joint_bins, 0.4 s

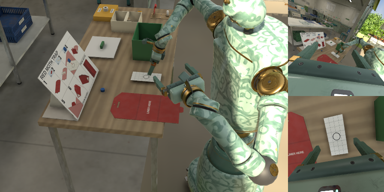R joints 58 93 -81 130 -148 69 52, 350 -430 93, 30 -12 -95, -35 -94 1, 108. L joints 58 54 -16 114 -71 71 -42, 431 169 511, 16 -98 -7, -98 -17 13, 110. Torso joints 339. Base. Camera 722 1005 1201, -17 -73 -67, -97 24 -2

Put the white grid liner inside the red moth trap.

126 129 126 129 123 126 139 250 128 128 128 128 128 128 128 255 128 128 128 128
